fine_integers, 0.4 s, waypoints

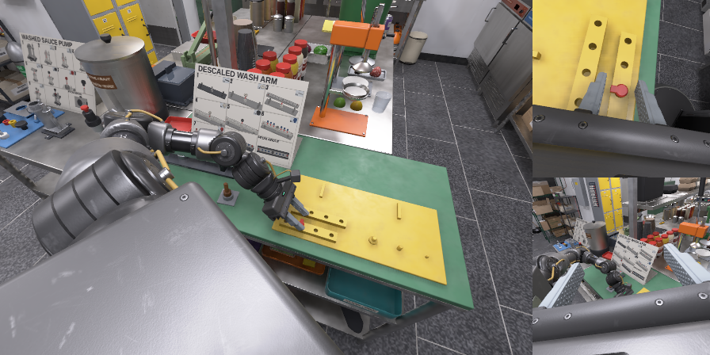R 325 11 581, 20 97 -10, 97 -19 15, 110. L 403 262 52, 35 -63 -69, -87 -49 0, 40. Base. Head 50 49. Camera 101 60 632, 42 50 -75, 76 -64 0
32528,1123,58053,-13775,-13011,-13991,11000,40338,26208,5172,22190,-13038,9444,4015,0,0,0,8701,8517

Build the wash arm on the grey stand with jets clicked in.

32531,1082,58011,-13774,-13010,-13994,11000,40347,26218,4157,22212,-13003,9444,4015,-4,6,-3,8694,8513
